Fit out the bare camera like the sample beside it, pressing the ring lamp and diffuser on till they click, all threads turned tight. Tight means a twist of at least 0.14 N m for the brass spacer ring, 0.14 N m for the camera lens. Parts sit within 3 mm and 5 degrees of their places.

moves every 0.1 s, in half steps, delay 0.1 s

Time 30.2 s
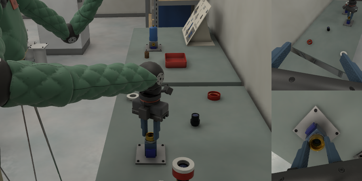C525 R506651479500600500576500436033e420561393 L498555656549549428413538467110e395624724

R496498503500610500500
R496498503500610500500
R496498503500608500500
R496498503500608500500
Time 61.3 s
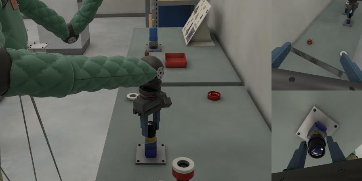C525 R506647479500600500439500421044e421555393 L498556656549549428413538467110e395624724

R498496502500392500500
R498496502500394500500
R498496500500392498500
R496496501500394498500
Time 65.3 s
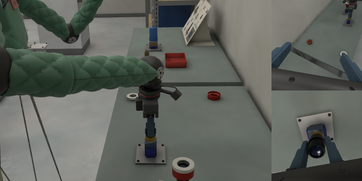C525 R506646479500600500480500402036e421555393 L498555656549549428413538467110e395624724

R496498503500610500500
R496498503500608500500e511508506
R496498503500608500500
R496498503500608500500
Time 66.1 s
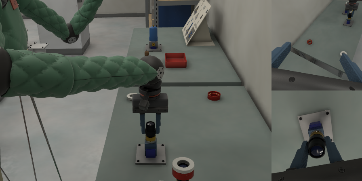C525 R506647479500600499400500506036e421555393 L498555656549549428413538467110e395624724

R498496502500500500500
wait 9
R498496502500500500510
R498496502500500500508
hold
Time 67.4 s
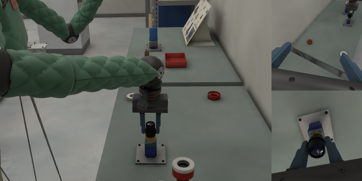C525 R506647479500600500400500508040e421555393 L498555656549549428413538467110e395624724

hold
R496496501500480498500
R496496501500436498500
R496498501500404500500
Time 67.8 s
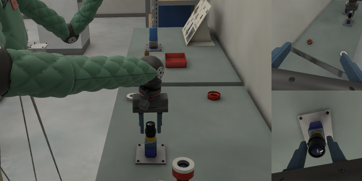C525 R506646479500600499400500496044e421555393 L498556656549549428413538467110e395624724

R498498500500394500500
R498496500500392500500
R498496500500392500500
R498496502500394500500
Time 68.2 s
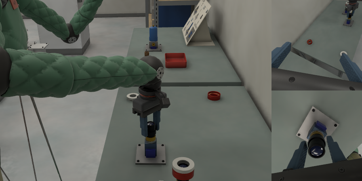C525 R506647479500600500433500425044e421555393 L498555656549549428413538467110e395624724

R498496502500392500500
R496496501500394500500
R496498501500392500500
R498496500500392498500
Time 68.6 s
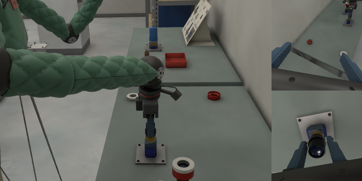C525 R506647479500600500508500400044e421555393 L498555656549549428413538467110e395624724

R498496500500392498500
R496496501498392500500
R496498503498394500500
R498498502500394500500e511506506
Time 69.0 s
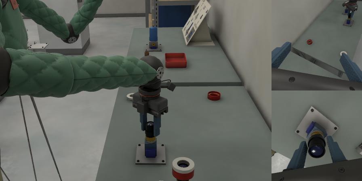C525 R506647479500600499578499438044e421555393 L498555656549549428413538467110e395624724

R498496500500390500500
R498494500500394500500
R496496501500394500500
R498496500500392500500
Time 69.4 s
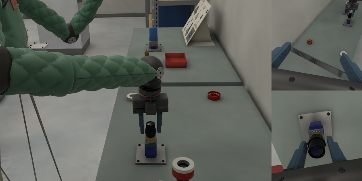C525 R506647479500600500599500515044e421554393 L498556656549549428413538467110e395624724

R498498500498392500500
R498498502498392500500
R496496503500392500500
R496496501500392500500
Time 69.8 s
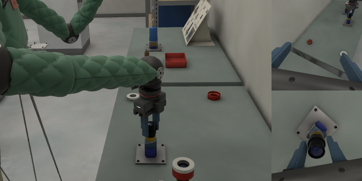C525 R506647479500600500557500582044e421554393 L498555656549549428413538467110e395624724

R498496500500392500500
R498496500500408500488
R498496500500444500500
hold
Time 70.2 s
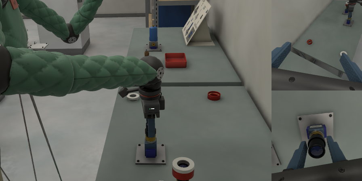C525 R506647479500600500489500599044e421554393 L498555656549549428413538467110e395624724

hold
hold
hold
R498496502500500500493
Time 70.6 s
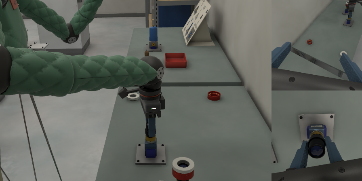C525 R506647479500600500486500599036e421554393 L498556656549549428413538467110e395624724

hold
R496496503500514498500
R496496501500554498500
R496496501500590500500e509506504
R496496501500604500500
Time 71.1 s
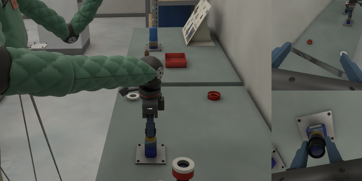C525 R506647479501600500523500597036e421553393 L498556656549549428413538467110e395624724

R498496502500608500500
R498496502500610500500
R496496503502608500500
R496496503500608500500
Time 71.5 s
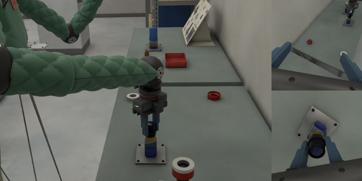C525 R506647479500600500581500559036e421554393 L498555656549549428413538467110e395624724

R496496501500608500500
R498496502502610498500
R498496502500608498500
R498496502500606500500
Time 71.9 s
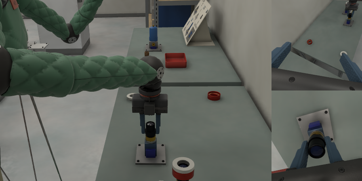C525 R506647479500600500598500481036e421554393 L498555656549549428413538467110e395624724

R498496502502608498500
R498496502500606498500e509506504
R498496500500608500500
R498496502500610498500
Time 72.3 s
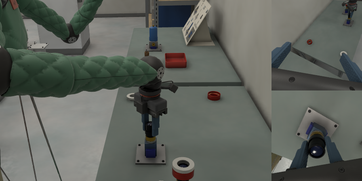C525 R506647479500600500554500416036e421554393 L498555656549549428413538467110e395624724

R498496500500610498500
R498496500500608500500
R498496502500608500500
R498496502500606498500
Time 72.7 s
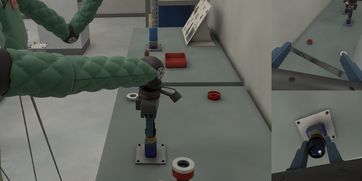C525 R506647479500600500475500403036e421555393 L498556656549549428413538467110e395624724

R498496502500606498500
R498496500500606500500
R498496500500608500500
R498496500500608498500
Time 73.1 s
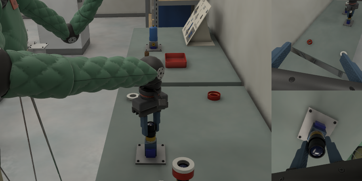C525 R506647479500600500412500452036e421555393 L498555656549549428413538467110e395624724

R498496502500600498500
R498496502500562500500e509508504
R498496500500522498500
R498496500500504498500
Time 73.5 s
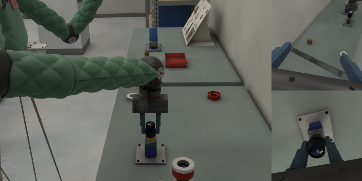C525 R506647479500600500400500508036e421555393 L498555656549549428413538467110e395624724

hold
R498496500500498500510
R498496502500498500508
R498496502500500498500
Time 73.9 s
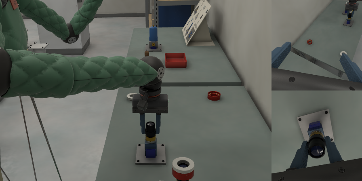C525 R506647479500600500400500508036e421555393 L498556656549549428413538467110e395624724

hold
R496496501500492500500
R496496501500454500500
R496496501500414500500
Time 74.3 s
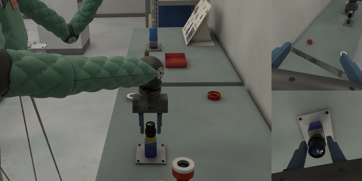C525 R506647479500600500400500502044e421555393 L498555656549549428413538467110e395624724

R496496501500394500500
R498496502500392500500
R498498502500392500500
R498498500500392500500
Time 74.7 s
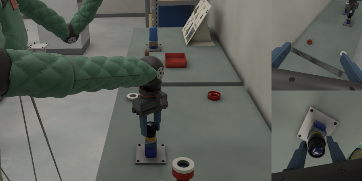C525 R506647479500600500428500431044e421555393 L498555656549549428413538467110e395624724

R498496500500392498500
R498496500500394498500
R496496503500394500500
R496496503498390500500
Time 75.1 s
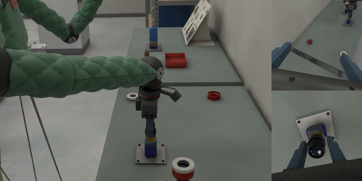C525 R506647479500600500501500400044e421555393 L498555656549549428413538467110e395624724

R498496500500392500500
R498496500500394500500e509504504
R498496500500394500500
R496496503500392500500
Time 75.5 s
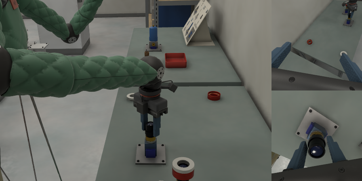C525 R506647479500600500574500432044e421554393 L498555656549549428413538467110e395624724

R496498501500392500500
R498498500500392500500
R498496500500392500500
R496496501500392500500
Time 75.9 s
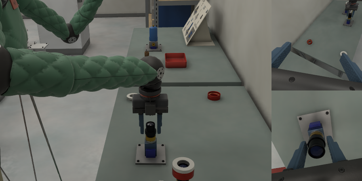C525 R506647479500600500600500507044e421554393 L498555656549549428413538467110e395624724

R496496501500394500500
R498496502500394500500
R498496502500394500500
R498498500500400498484
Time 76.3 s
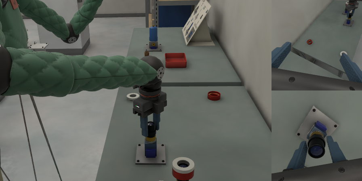C525 R506647479500600500563500577044e421554393 L498555656549549428413538467110e395624724

R496498501500436498500
R496496501
hold
hold
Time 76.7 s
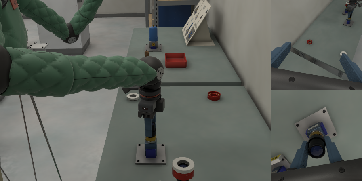C525 R506647479501600500530500595036e421554393 L498555656549549428413538467110e395624724

hold
R496496503498500500490
R496496503498508500500
R496496503500546500500e511506506
R496496503500588500500
R496496503500608502500
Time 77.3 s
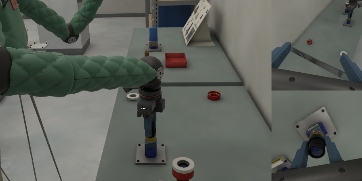C525 R506647479501600500543500590036e421553393 L498555656549549428413538467110e395624724

R496496503500612500500
R496496503500612500500
R496496503500608500500
R496496503500612500500
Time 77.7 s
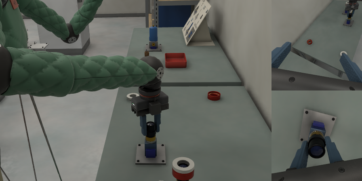C525 R506647479500600500595500531036e421554393 L498556656549549428413538467110e394624724

R496496503502610500500
R498496502502610500500
R498496502500610500500
R498496502500612500500
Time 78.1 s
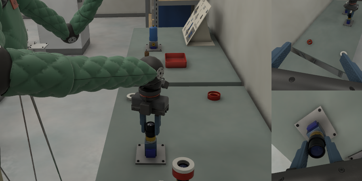C525 R506647479500600500587500450036e421554393 L498555656549549428413538467110e394624724

R498496502500610500500e509504502
R498496502500610498500
R498496502500608498500
R498496502502610500500
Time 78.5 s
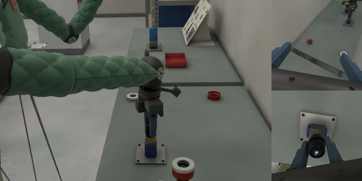C525 R506647479500600499510499401036e421554393 L498555656549549428413538467110e395624724

R498496502500608498500
R498496502500606498500
R498496502500592500500
R498496502500578500500
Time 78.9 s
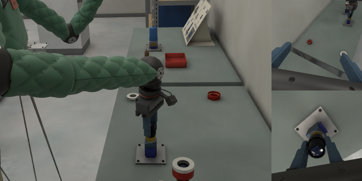C525 R506647479500600500444500417036e421555393 L498555656549549428413538467110e395624724

R498496502500564498500
R498496502500552500500
R498496502500542500500
R498496502500534498500
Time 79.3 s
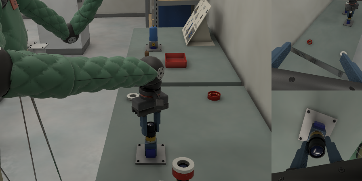C525 R506647479500600500411499455036e421555393 L498555656549549428413538467110e395624724

R498496502500524498500
R498496502500516500500
R498496500500496500500
hold
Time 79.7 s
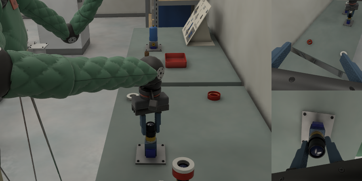C525 R506647479500600499404500472036e421555393 L498555656549549428413538467110e395624724

hold
hold
hold
R498496502500506500500
R498496502502516500500
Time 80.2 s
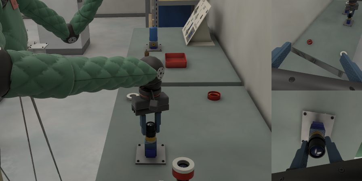C525 R506647479500600499405500470036e421555393 L498555656549549428413538467110e395624724

R498496502502522500500
R498496502500520498500
R498496502500512498500
hold
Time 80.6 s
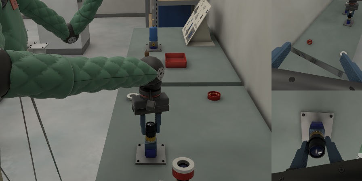C525 R506647479500600500402500480036e421555393 L498555656549549428413538467110e395624724

hold
R498496502500504500524
hold
hold
R496496501
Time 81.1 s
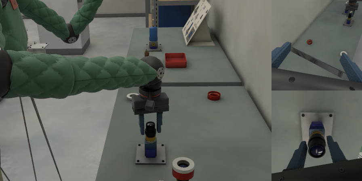C525 R506647479500600500402500482055e421556393 L498555656549549428413538467110e395624724

hold
hold
hold
R498478500
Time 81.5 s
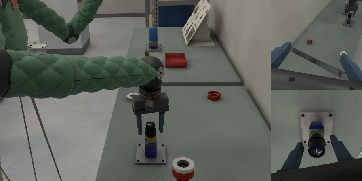C525 R506647479500600500401500483060e421555393 L498555656549549428413538467110e395624724

R499456504500498500500
R505440515502490498500
R518434529501482496503
R539454559501474494500
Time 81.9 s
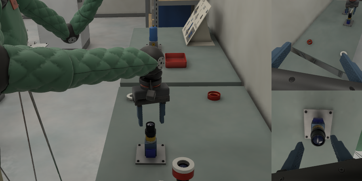C525 R507637481501600501402501478060e421553392 L498555656549549428413538467110e395624724

R561476589502466489503
R570492604502460487500
R570496604501456485503e583580567
R568496604499452484500e582568569
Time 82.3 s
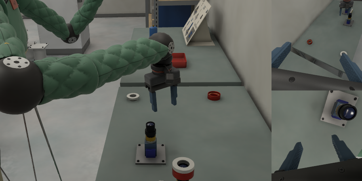C525 R521633500508600503412508453068e433566400 L499556656549549428413537467110e395624724

R566496603498450480504
R566498603498450478500
R566502603495448476503
R570504602495448476500
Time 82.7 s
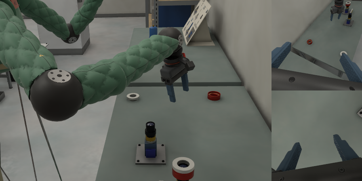C525 R537634522520598506438518424075e449579415 L498556656549549428413538467110e395624724

R571506606493446475504
R570506602491448475500
R568506602488450474503e565524587
R570508604488452474500e564520591
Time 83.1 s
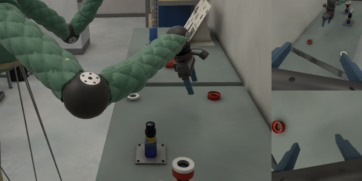C525 R553636545533594511476520405082e462587431 L498556656549549428413538467110e395624724

R568508600487456476503e560518592
R565512599487458476500e556518595
R565514597487462478500e552516595
R559514586490470482500e545512589
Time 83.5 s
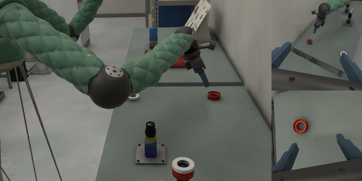C525 R569638567544589515511511401085e475590449 L498556656549549428413538467110e395624724

R550514575490478484500
R541516559493484487500
R532516546496488491503
R521518530497490495500
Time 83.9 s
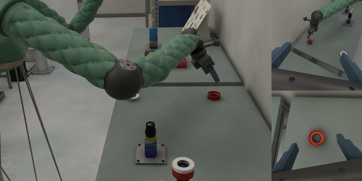C525 R580642582550585516527502404085e483592465 L498556657549549427413538467110e395624724

R511518516497494496500
R505510505
hold
hold
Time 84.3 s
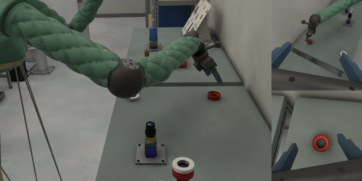C525 R582646586551584517531500405088e485593470 L498556657549548427413538467110e395624724

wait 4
R499496496
hold
hold
hold
R500514498
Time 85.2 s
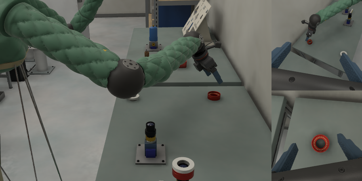C525 R582646586551584517531500405088e485593470 L498556656549548427413538467110e395624724

R502534498
R502548498
R504550497
R501548496500500498500
